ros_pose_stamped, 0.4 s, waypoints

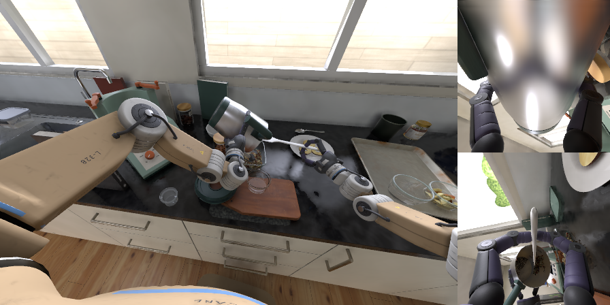R 666 -169 129, 80 60 -2, -16 18 -97, 3, tips 0 -9 127, 0 10 132. L 604 115 219, 98 17 8, -3 56 -83, 126, tips 0 79 143, 0 -72 147. Base. Head 14 43. Camera 101 19 560, 70 18 -69, 25 -97 0
right_pose: {position: {x: 0.6659, y: -0.1694, z: 0.1287}, orientation: {x: -0.595, y: 0.394, z: -0.237, w: 0.659}}
right_gripper: {position: 0.0025}
right_thumb: {thumb_x: 0.0000, thumb_y: -0.0090, thumb_z: 0.1271}
right_index: {index_x: 0.0000, index_y: 0.0101, index_z: 0.1317}
left_pose: {position: {x: 0.6045, y: 0.1154, z: 0.2192}, orientation: {x: -0.369, y: 0.570, z: -0.290, w: 0.675}}
left_gripper: {position: 0.1261}
left_thumb: {thumb_x: 0.0000, thumb_y: 0.0793, thumb_z: 0.1433}
left_index: {index_x: 0.0000, index_y: -0.0716, index_z: 0.1467}
base: {forward: 0.0000, left: 0.0000, turn_left: 0.000}
head: {pan: 0.250, tilt: 0.752}

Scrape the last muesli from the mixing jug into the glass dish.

right_pose: {position: {x: 0.6533, y: -0.0797, z: 0.1487}, orientation: {x: -0.588, y: 0.396, z: -0.237, w: 0.664}}
right_gripper: {position: 0.0000}
right_thumb: {thumb_x: 0.0000, thumb_y: 0.0035, thumb_z: 0.1177}
right_index: {index_x: 0.0000, index_y: -0.0120, index_z: 0.1176}
left_pose: {position: {x: 0.6045, y: 0.1157, z: 0.2211}, orientation: {x: -0.369, y: 0.570, z: -0.289, w: 0.675}}
left_gripper: {position: 0.1202}
left_thumb: {thumb_x: 0.0000, thumb_y: 0.0412, thumb_z: 0.1518}
left_index: {index_x: 0.0000, index_y: -0.0218, index_z: 0.1500}
base: {forward: 0.0000, left: -0.0005, turn_left: 0.000}
head: {pan: 0.247, tilt: 0.751}
